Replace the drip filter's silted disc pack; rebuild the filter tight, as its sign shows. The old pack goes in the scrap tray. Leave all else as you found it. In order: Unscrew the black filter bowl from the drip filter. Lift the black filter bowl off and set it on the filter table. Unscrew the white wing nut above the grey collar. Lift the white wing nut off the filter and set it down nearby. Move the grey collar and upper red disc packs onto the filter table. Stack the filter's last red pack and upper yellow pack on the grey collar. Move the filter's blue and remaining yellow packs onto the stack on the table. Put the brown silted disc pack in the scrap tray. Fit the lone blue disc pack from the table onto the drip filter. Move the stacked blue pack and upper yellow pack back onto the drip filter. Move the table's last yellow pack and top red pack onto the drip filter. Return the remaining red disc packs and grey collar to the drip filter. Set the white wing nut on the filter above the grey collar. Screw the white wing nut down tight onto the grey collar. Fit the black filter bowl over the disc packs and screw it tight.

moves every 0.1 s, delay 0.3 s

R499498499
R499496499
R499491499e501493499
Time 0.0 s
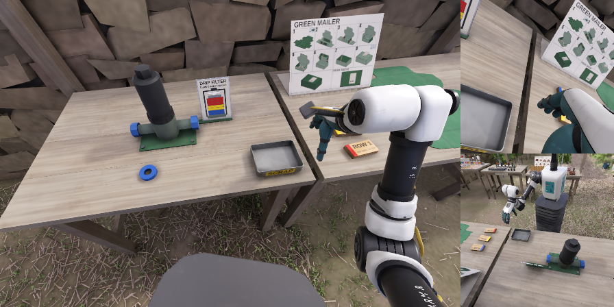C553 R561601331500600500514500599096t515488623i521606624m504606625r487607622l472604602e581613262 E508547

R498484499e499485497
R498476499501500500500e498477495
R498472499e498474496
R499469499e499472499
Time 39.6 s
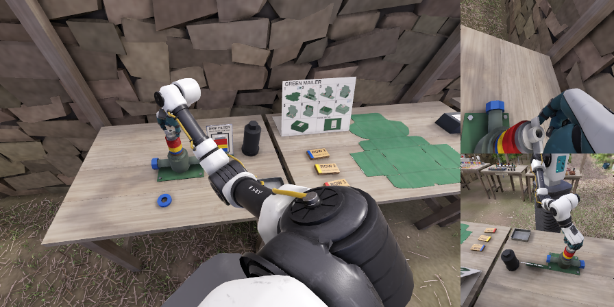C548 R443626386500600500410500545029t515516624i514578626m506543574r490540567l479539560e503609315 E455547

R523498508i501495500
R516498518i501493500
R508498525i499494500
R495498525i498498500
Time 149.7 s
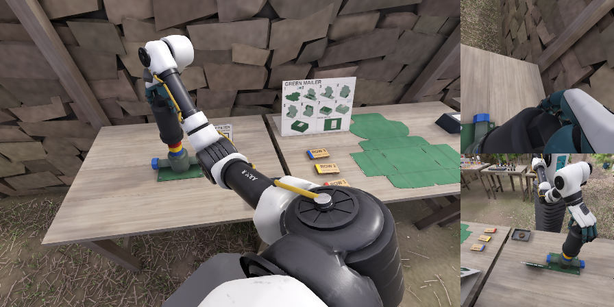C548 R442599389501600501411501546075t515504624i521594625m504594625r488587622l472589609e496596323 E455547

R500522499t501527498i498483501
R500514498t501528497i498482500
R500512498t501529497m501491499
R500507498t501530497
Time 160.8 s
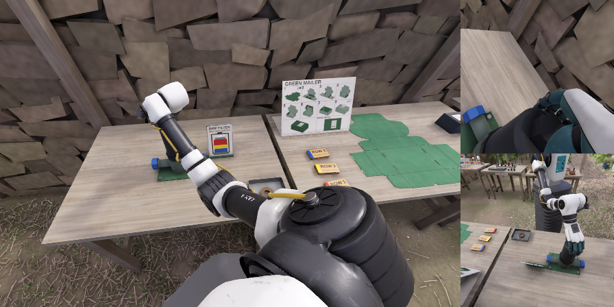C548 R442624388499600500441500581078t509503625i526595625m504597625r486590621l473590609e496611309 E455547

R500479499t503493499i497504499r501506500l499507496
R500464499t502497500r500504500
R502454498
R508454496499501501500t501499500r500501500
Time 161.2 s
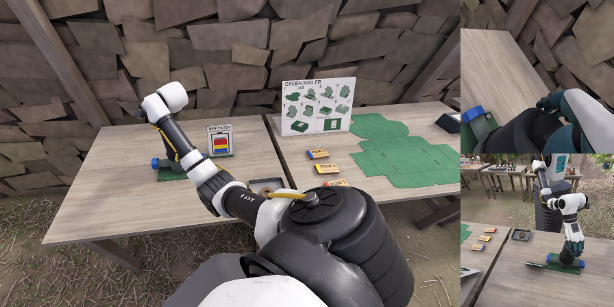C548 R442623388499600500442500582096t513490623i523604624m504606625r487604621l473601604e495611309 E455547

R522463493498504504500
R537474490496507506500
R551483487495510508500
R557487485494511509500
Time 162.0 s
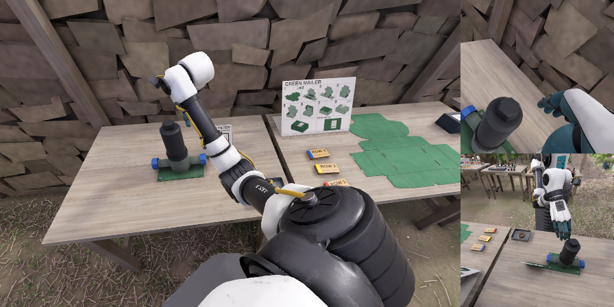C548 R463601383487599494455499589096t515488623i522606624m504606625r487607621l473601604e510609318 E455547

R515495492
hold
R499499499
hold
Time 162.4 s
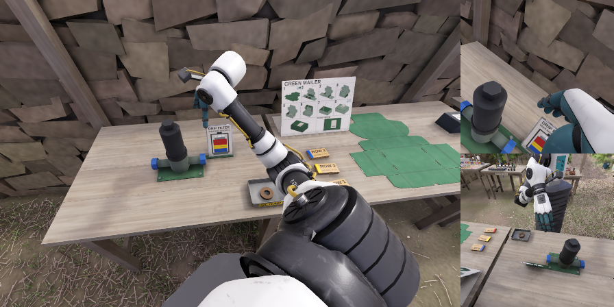C548 R478598379476597492465499594096t515488623i522606624m504606625r487607621l473601604e543607323 E455547

hold
hold
hold
hold
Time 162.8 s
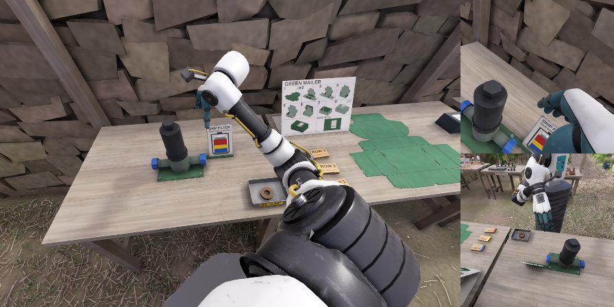C548 R479598379476597492465499594096t515488623i522606624m504606625r487607621l473601604e548605323 E455547

R498499499
hold
hold
hold
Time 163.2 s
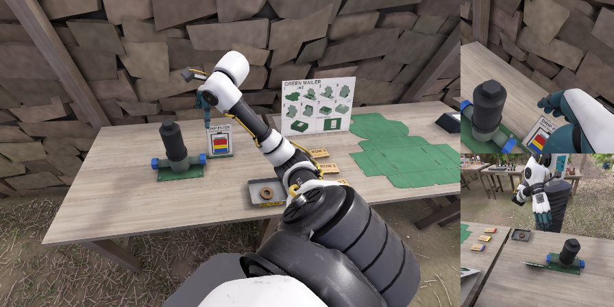C548 R479598379476597492465499594096t515488623i522606624m504606625r487607621l473601604e548605323 E455547

hold
hold
hold
hold
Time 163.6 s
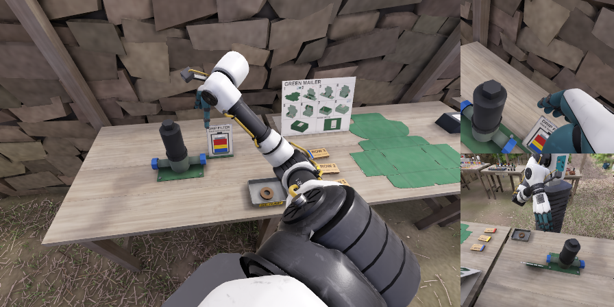C548 R478598379476597492465499594096t515488623i522606624m504606625r487607621l473601604e548605323 E455547

hold
hold
hold
hold
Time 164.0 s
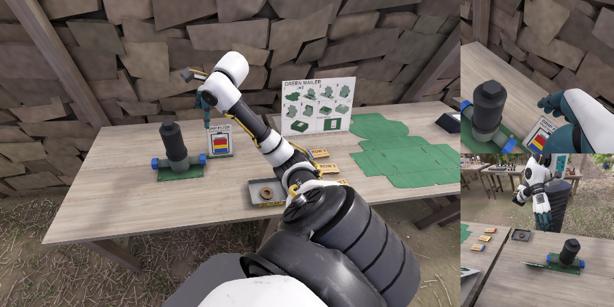C548 R478598379476597492465499594096t515488623i522606624m504606625r487607621l473601604e548605323 E455547

done
